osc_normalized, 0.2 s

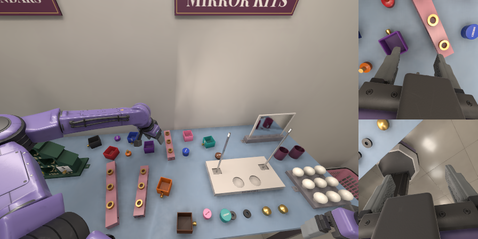R 337 -302 1019, 0 0 -100, 0 -100 0, 94. L 510 321 975, 31 -3 -95, -10 -100 0, 64. Base. Camera 130 33 1469, 72 30 -62, 38 -93 0

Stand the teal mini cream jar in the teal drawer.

[0.000, 0.000, 0.000, 0.000, 0.000, 0.000, -1.00, 0.000, 0.000, 0.000, 0.000, 0.000, 0.000, -0.36, -0.002, 0.000, -0.178]
